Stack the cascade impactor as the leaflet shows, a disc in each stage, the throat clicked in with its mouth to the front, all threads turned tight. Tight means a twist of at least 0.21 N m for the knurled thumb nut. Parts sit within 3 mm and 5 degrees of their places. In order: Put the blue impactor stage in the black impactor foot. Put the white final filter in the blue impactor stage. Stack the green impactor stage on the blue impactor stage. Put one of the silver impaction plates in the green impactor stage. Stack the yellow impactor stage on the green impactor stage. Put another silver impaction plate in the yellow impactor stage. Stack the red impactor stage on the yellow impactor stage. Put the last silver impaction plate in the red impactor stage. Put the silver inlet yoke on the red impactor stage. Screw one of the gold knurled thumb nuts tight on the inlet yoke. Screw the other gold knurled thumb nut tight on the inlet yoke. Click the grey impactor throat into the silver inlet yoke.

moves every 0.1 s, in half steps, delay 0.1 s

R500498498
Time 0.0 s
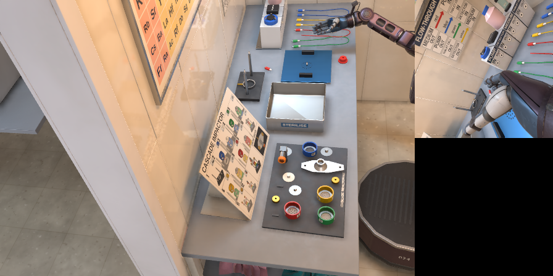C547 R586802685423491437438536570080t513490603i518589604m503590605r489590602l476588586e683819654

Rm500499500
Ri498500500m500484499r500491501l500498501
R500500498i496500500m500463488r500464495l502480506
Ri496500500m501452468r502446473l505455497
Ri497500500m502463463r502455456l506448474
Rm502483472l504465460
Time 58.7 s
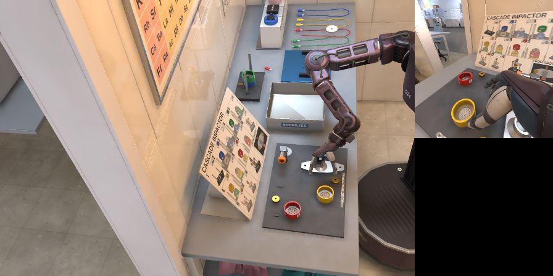C547 R558827498495576435400500507048t513498604i513580605m505536562r492533555l482533550e565773586

hold
hold
hold
R502514489
R502532477
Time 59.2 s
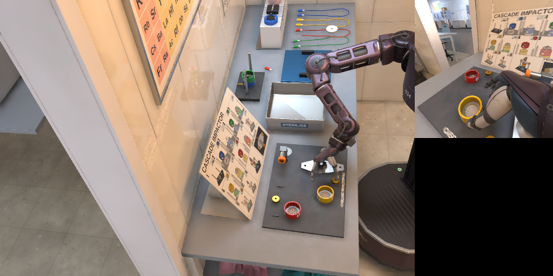C547 R558829496499575433400500502048t513498604i513580605m505536562r492533555l482533550e565775585

R503544471e512552475
R501542471
R502536477
R501524482
R502514489
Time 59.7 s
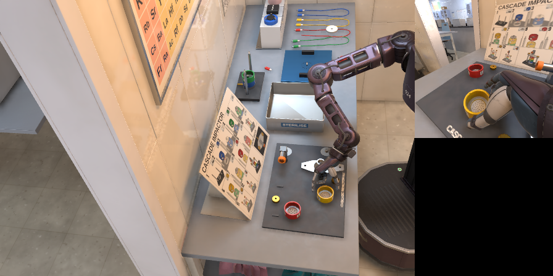C547 R558838490499575434400500502048t513498604i513580605m505536562r492533555l482533550e567785580

hold
hold
hold
Rt500505500i500495500
hold
Rt500505500i500495500
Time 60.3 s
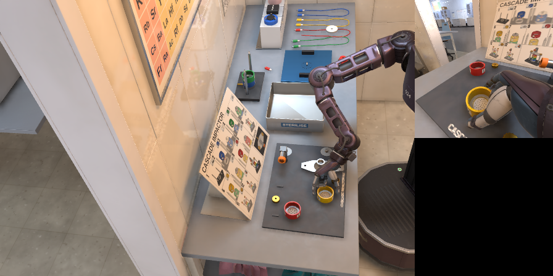C547 R558840489499575433400500502045t513500604i513578605m505536562r492533555l482533550e568786579

Rt500505500i500495500
Rt500505500i500495500
Ri500495500
Rt500504500i500501500
Ri500495500
Rt500510500i500488500m500500498r500501498l500500498
Rt501516499i501480498m501500497r500500497l501500498
R502490500500502500500t501518499i502480498
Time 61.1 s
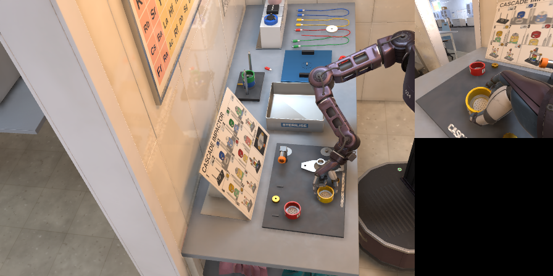C547 R558840489499575433400500502035t513506604i513572605m505536562r492534555l482533550e568786579

R500474502500506500500t501519498m500500497r500500498l501500498
R495460517500512500500t501520498m500500497r500500498
R488456543500518500500r500500498l500500498e491474528
R479456571500520500500m500500497r500500498l500500498e490470555
R472458591500520500500e492468577
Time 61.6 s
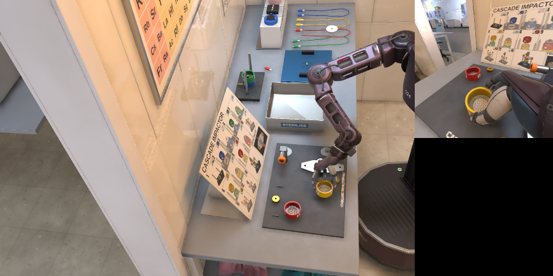C547 R557833493494575434400500510034t512507605i513571605m505536557r492534551l483533547e566783582

R468462602500518500500t502519498m500500498r499500498l500500498e499470590
R467466606500518500500e506472595
R467468606500518500500m500501498r500501498l500501498e512472597
R467472606500518500500e520476596
R467472608500520500500e526474597
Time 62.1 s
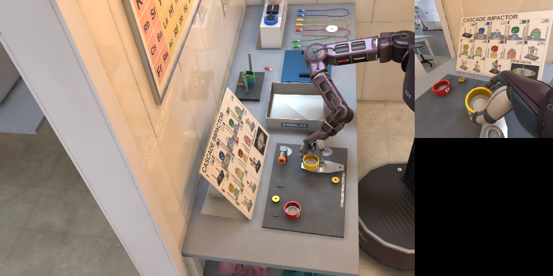C547 R548824518483574435403500526034t512507605i513571605m505537554r492534549l482533544e567776604

R468474610500522500500e534478591
R470476609502522500500r499501499l500501499e539480588
R469478608502522502500e542478584
R469480608500524500500e547480579
R469480608500526500500e550484572
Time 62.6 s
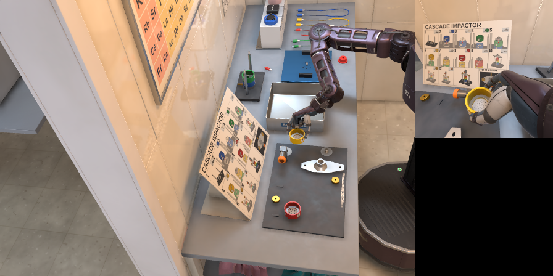C547 R540818543473574439409501541035t513507605i513571605m505537553r492535547l482534543e575770627

R470480609500528500500e553486565
R470482609502528500500
R469482608500528500500
R469484608500528502500
R470486609500530502500
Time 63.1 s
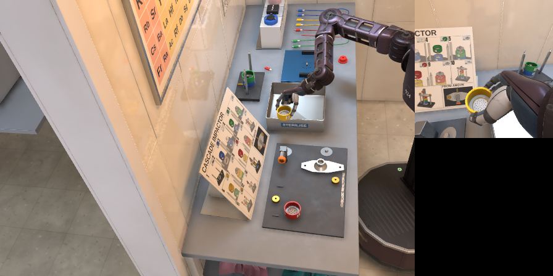C547 R531814571460575447421501561035t513507605i513571605m505537553r491535547l482535543e589767644

R469486608502530500500
R469486608502528500500t503519498i501481498r500501500
R469486608500528500500
R470488609500528500500
R470490609500528500500
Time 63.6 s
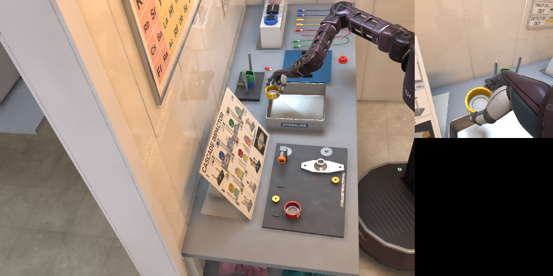C547 R522810603447574460440501580035t514507605i513571606m505537553r491536547l482535543e600766653

R468490610502528502500
R468492610502528502500
R465492608500528500500
R465494604500528500500
R465498594500528500500
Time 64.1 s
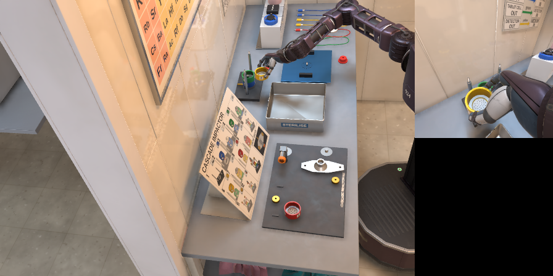C547 R513808631439575474461501592035t514507605i513571606m505537553r491536547l482535543e606766656

R468502577502530500500t500519498
R473506550502526502500
R478510523502518502500
R485510505500512502500
R494504499500506500500
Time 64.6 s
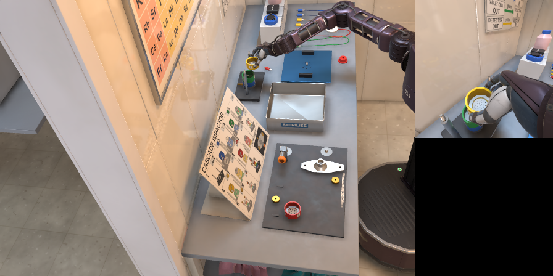C547 R505810649434575488482500598035t513507605i513571606m505537553r491536547l482535543e601767653

hold
hold
Re496490501
hold
hold
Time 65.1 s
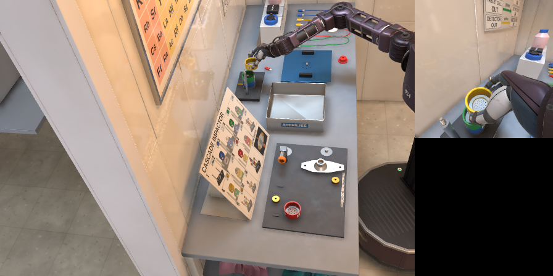C547 R504810649434575490485501599035t513507605i513571606m505537553r491536547l482535543e599766652

hold
R493508497
R485520495
R478528494
R478532494
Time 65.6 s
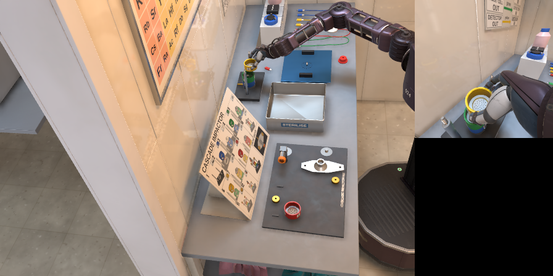C547 R502812649434575490485501599035t513507605i513571606m505537553r491536547l482535543e597766651

R485528497
R496524499500500498500
R500518498
R502512498
R502504498
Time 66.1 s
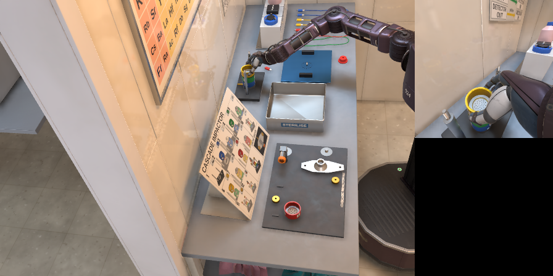C547 R499820649435575489485501599035t513507605i513571606m505537553r491536547l482535543e593768648

hold
R502500500
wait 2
R502500498500502500500t500510499i500490499
Rt500501500i500500501
R508490499500502500500t500498500i500502500
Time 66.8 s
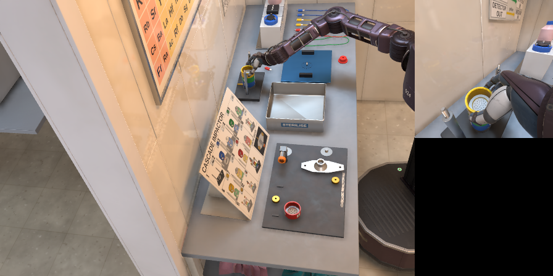C547 R499820649435575490486501599035t513506605i513571606m505537553r491536547l482535543e593768647

R516478501t500496500i500504500
R523464502t500491500i500508499m500499502r500500501l500500501
R527460501t500491500i500508500m500500505r500497503l500498504
R520472500t500495500m500499506r500498505l500499503
Rm500499506r500499503l501499505
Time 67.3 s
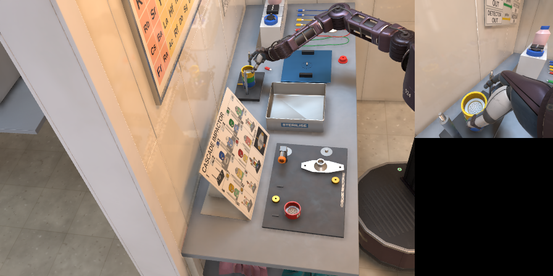C547 R503814649435575490486501599049t513497605i513581606m505537556r492534549l482534545e597767651

Rm500500505r500500502
Rt499501500r500500502l501499503
Rl500499502
R504494497500496500500t499511500i499489500r500500504l500500502
R509488496502490498500t500511500r500500503l500500501
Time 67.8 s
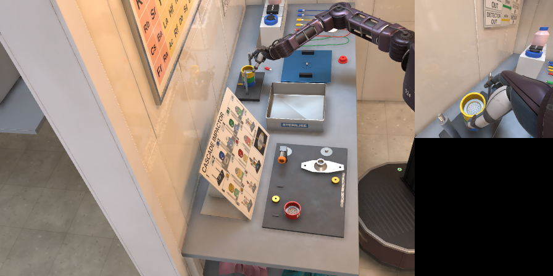C547 R504813649435575490486501599048t513498605i513581606m505537562r492534553l482532549e598766651

R518484488501482496500t500511500
R527486472501472494500t500509499i500492499
R535490451503466493500t500509500i500490500
R542496431502464491500t500509500i500489500
R547502416504464491500t500509500i500495500
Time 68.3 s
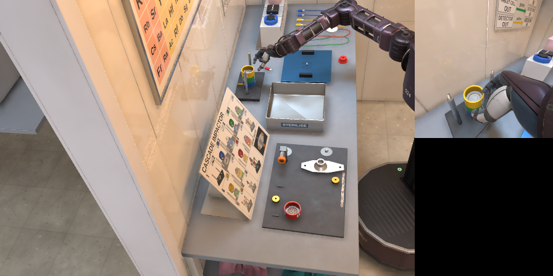C547 R510811642442578478465500594024t512514604i512564606m505537562r492534556l482533550e604765655

R552504407504464491500t500503500i500494500
R552508401505464493500t500503500
R554510398505464493500i500495499
R554510398503466493500t501509498i502490497m500500499r500500498l500500499
R554510398503468493500t500502500i500500499m500500501r500500499l501500500
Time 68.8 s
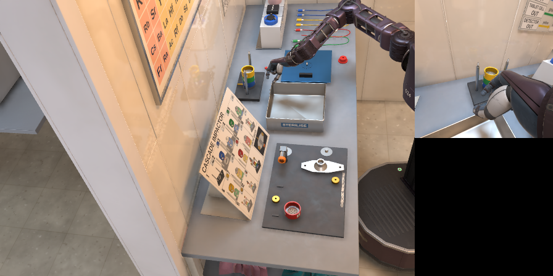C547 R522812620454583467441499581014t512520605i512557606m505537562r492534556l482533550e608765657

R556512396505468493500i500502501r500500501
R556512398507468493500m500500501r500500501l500500501
R556512400505468493500
R556512400505468495500t500499500
R556512400505468495500
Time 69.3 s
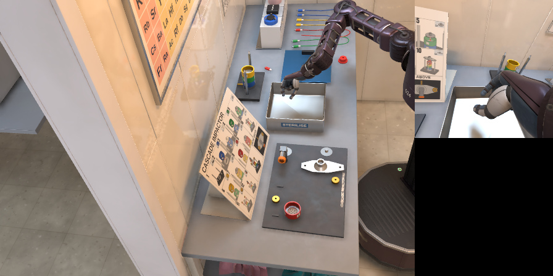C547 R538816592471587459419500559012t513522605i513557606m505537563r492534556l482533550e604767655

R558514399507466495500e447494467
R559516401507466497500e442488460
R559516401507466497500e438494453
R559520403507464497500e439504444
R558520406507462497500
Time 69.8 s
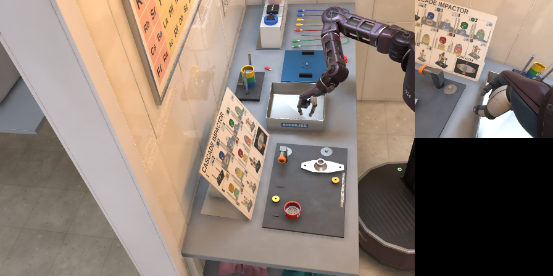C547 R552819570484590459407500536013t513522605i513557606m505537563r492534556l482533550e590767645

R552522411507462497500
R548524420508462499500
R541524435508464500500
R530524454508468500500e476508462
R518522468506474499500e486502478
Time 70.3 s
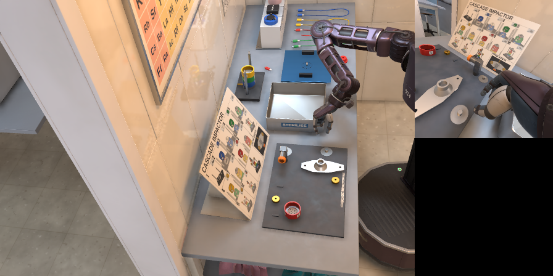C547 R566826548499593463400500501013t513521605i513557606m505537563r492534556l482533550e577770630

R508520480504482499500e492500489
R506516491502488500500e499504494
R503508495e500502502
Re503504504
hold
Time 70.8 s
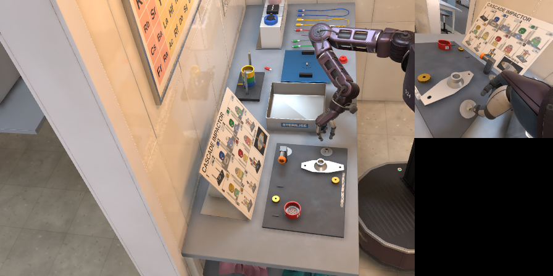C547 R568830545504594466401500489013t513521605i513557606m505537563r492534556l482533550e575771626

hold
R501516494
R502536489
R503550485
R503550485
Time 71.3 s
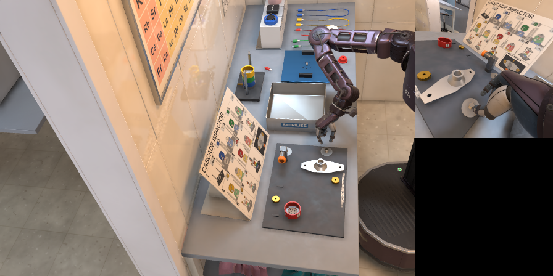C547 R568835543504594466401500489013t513521605i513557606m505537563r492534556l482533550e574774625

R504542487e494524481
R502530491
R501514494
R502504498
hold
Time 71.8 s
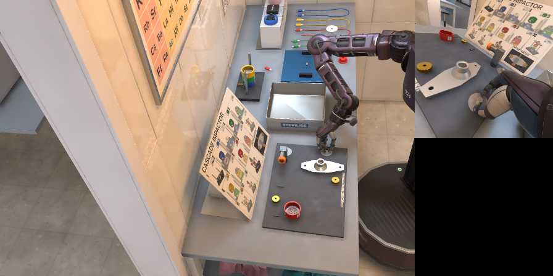C547 R568843541504594466401500489013t513521605i513557606m505537563r492534556l482533550e573779621

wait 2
Rt500505500i500494500
hold
Rt500505500i500494500
Rt500505500i501493500
Rt500505500i501494500
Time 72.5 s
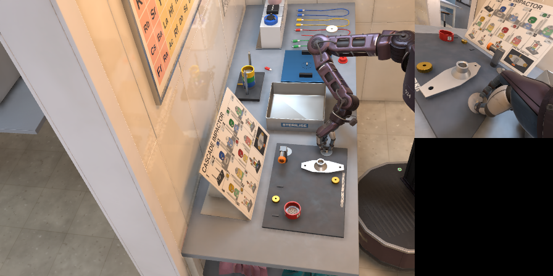C547 R568843541504594466401500489005t513526605i513551606m505537563r492534556l482533550e573779621

Rt500505500i501496500
Rt500504499i501494498
Rt501509497i502488496m500500498r500500498l501500498
Rt502514494i503483493m500500497
Rt502516494r500500497
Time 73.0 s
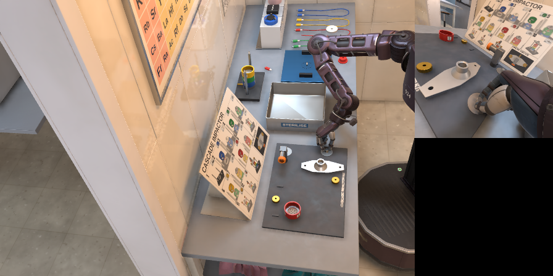C547 R568843541504594466401500489001t513528605i514548606m505537562r492534555l482533550e573779621

R502498498t501511496i501489495m500500497l501500498
R500482500500504500500t501506498i498493497m500500497r500500498
R495464505500510500500t503506498r500500498l500500498
R482448522500518500500i500493498m500500497r500500498l500500498
R467442539500524500500i501494498r500500498
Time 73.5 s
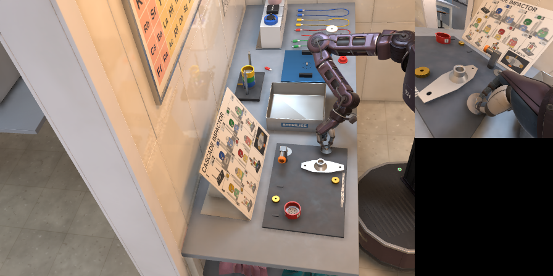C547 R567838542502594465400500494001t513528604i513547605m506537557r492534552l483533547e573778621

R452438558500526500500e524450552
R444438570502524500500
R439440577502524500500
R438444581500524502500
R438448583500524502500
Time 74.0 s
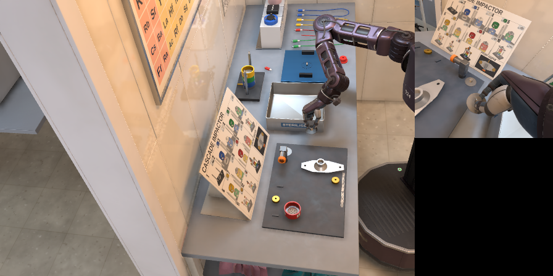C547 R553823559495594466401500516001t514528604i513547605m506537556r492533550l482533546e580767634

R441452584500524500500
R441456588500526500500e549482542
R442460590500528500500e543484535
R442464592502530502500
R444468594502532502500
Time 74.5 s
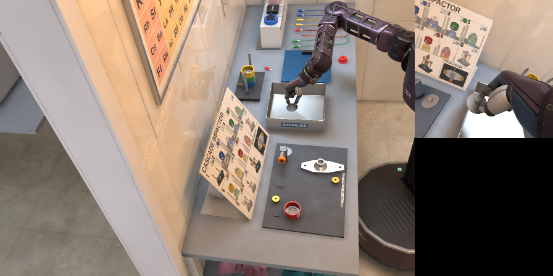C547 R538812581488594468407501537001t514528604i513547605m506537556r492533550l482533546e592762647

R447472596502534500500t499507498i501493498m500500499r500501499l500501499
R447476597500534500500
R448480599500534502500
R449484599500534502500t501509498i502491497m500501499r500501499l500501499
R452490603502534502500t502510497i502489496
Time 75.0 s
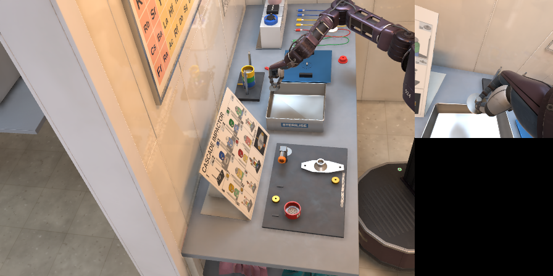C547 R523806607479594473422500563001t512529604i513547606m506537555r492534549l482534545e599762652

R454494600502534500500t502512496i502488495m500501498r500501499l500501499
R452498603502534500500t502513496i502486495r499501499l500501499
R452504601500534502500t502514495i503486494e488496490
R451508599500534502500i503486494r499501499e483494487
R453512594502534502500r500501499e470496479
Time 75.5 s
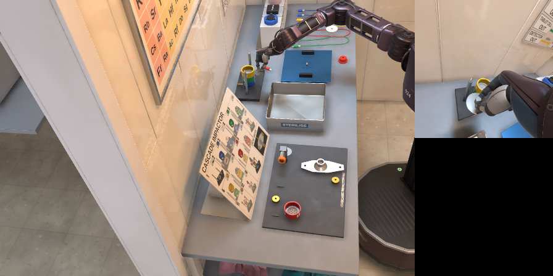C547 R512805631473594479441501581001t513529604i515547606m506538553r491536548l482535543e599762652

R456516578502532502500e465500474
R462522558502530502500e462502471
R473520530502524502500
R483518509502516502500t504514495i499486494
R491510498502508502500
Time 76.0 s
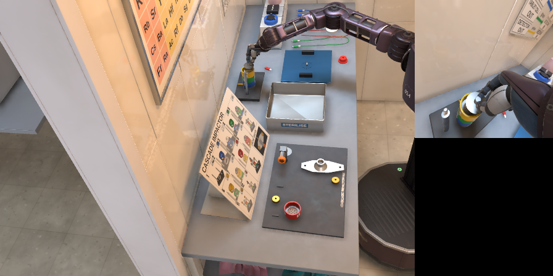C547 R501810649468594488466501594000t512530604i517546605m506538553r491536547l482535543e591762646

Rt505509497i499491496
Rt500504499i501496499
R502500498t500505498i501494498
Rt499500501i500500501m500498510r500497508l501497507
hold
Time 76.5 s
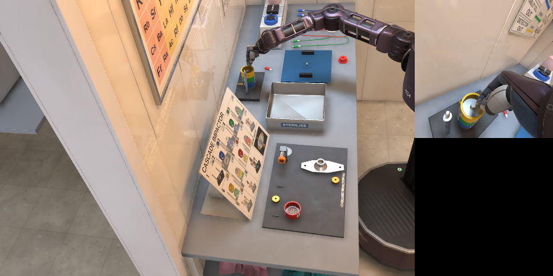C547 R500811649467594489468500595000t513533603i514542604m506538553r491536547l482535543e589762644

hold
R497510496t500503501i500499500l500500502
R493520493t500504500
R493526493t500505500
R497522496t501506498i501494498m500500499
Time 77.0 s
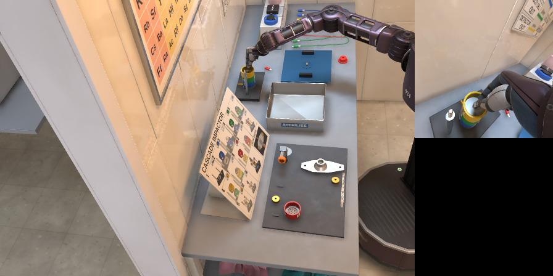C547 R498814648467594489468500595000t512534605i514544606m506536563r492533555l482532550e588763643

R502516498m500500498r500501498l500501498
R504512499m500500497r500500498l500500498
R502508500m500500497r500500497
R502506498r500500498l500500498
R502504498m500500498
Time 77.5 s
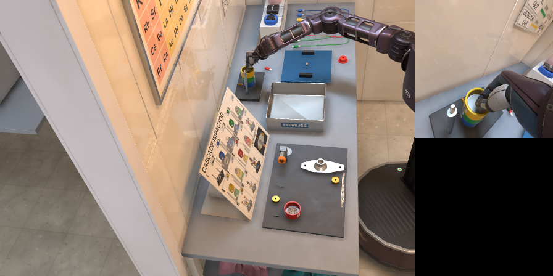C547 R498818648467594489468499595000t512534605i514543605m506536559r492534553l482533548e587764642

Rm500501498r500501499
Rt501504498r500501499l501501499
hold
Rt500504498i501496498
R504490499t500501500i501500500
R508466499t500486502i499516503m500499502r500500502l500500501
R513452493498496502500t500469501i498533502m500499504r500499504l500499502
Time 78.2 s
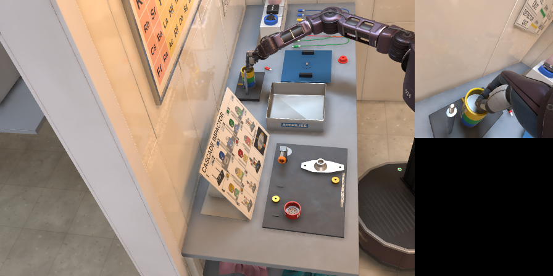C547 R499818648467594489468499595000t512533604i515543605m506537557r492535551l482534546e587764642

R521460480499488504500t500465500i498536500m500500505l500499503
R531476458497482507500
R540488429497476507500t500488498r500500501
R546494408495474507500t500497499i500503499l500500501
R547500395495474507500i500500499
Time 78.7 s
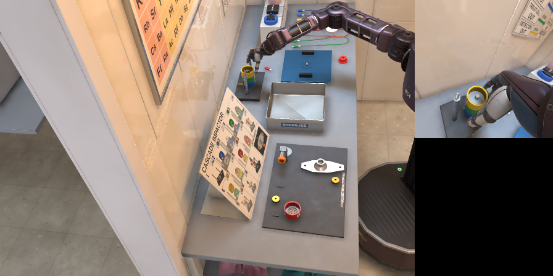C547 R504810640465592484457499590048t512498605i513580606m506537562r492534555l482533549e594763649

R548504389495474507500
R546508386495474505500
R542508386494476503500
R537510383494476503500
R535512383497476505500
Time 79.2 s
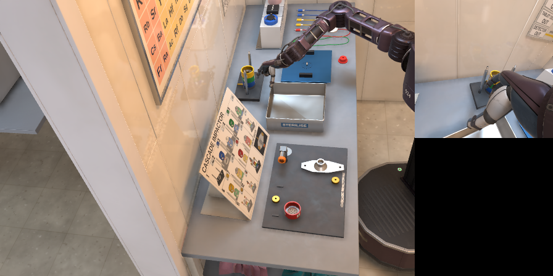C547 R515811616464590474440499580048t512498604i513580605m506537562r492534555l482533550e597764651

R531510386497476505500
R531510382494476503500
R527510385494476503500
R524512381494478503500
R521512382494478503500e445482443
